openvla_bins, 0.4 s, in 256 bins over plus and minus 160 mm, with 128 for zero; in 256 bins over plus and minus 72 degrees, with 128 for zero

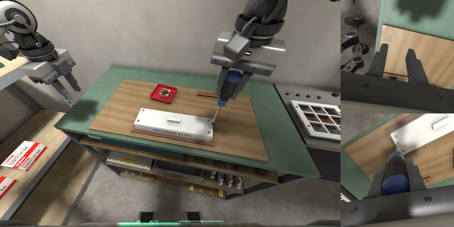R 143 -56 313, 0 64 77, -90 -34 28, 29. L -336 -74 424, 0 64 77, 20 -75 63, 32. Base. Head 0 50. Camera 449, 0 -64 -77

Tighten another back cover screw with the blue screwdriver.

127 132 125 129 87 79 0 128 128 128 128 128 128 74 128 128 128 128 128
